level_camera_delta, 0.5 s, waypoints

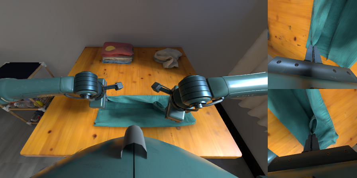R 142 400 243, -1 95 32, 33 -30 90, 3. L -136 417 316, 0 90 44, 0 44 -90, 4. Base. Head 0 48. Camera 1206, 0 74 67, 100 0 0

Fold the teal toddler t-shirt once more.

R499521494503508501501 L500507498505500500499 B500500500
